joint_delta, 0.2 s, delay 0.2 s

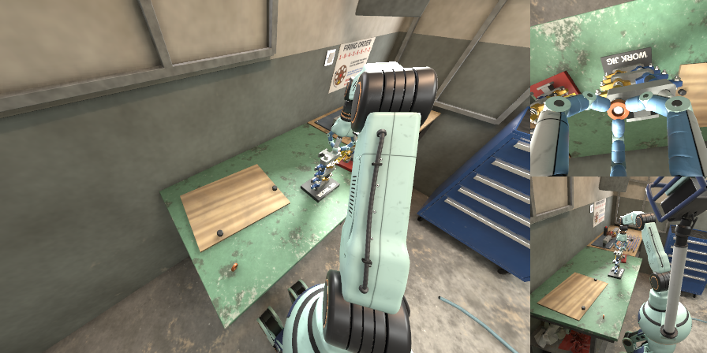R joints 54 32 75 8 68 -106, 336 -458 227, -1 1 -100, 65 76 0, 25, tips 0 -21 132, 17 9 132, -18 10 132. Torso joints 241. Base. Head -37 47. Camera 38 161 709, 55 -42 -73, -61 -80 0

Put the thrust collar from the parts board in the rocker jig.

R498505511501484499485t500502499i496498498m504498498 B500500500
